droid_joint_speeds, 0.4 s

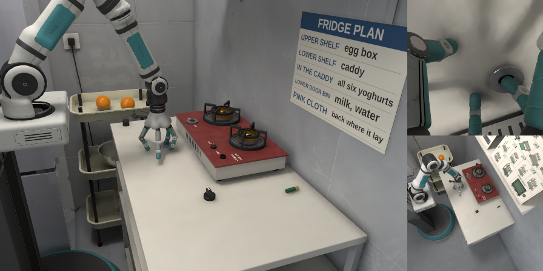R joints -10 32 123 1 25 5, 481 78 19, 0 1 -100, 100 7 0, 76, tips 0 -46 147, 111 -36 131, 27 37 147, -27 37 147, -111 -36 131. Torso joints 697. Base. Camera 236 -1107 626, 31 85 -42, 94 -34 2

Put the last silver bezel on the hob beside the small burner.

[-0.01, -0.03, -0.01, 0.00, 0.04, 0.01, 0.52, 0.000, 0.000, 0.000, 0.000, 0.000, 0.000, 0.000, 0.000, 0.000, 0.000, 0.000, 0.000, 0.000, 0.000, 0.000, 0.000, 0.000, 0.000, 0.000]
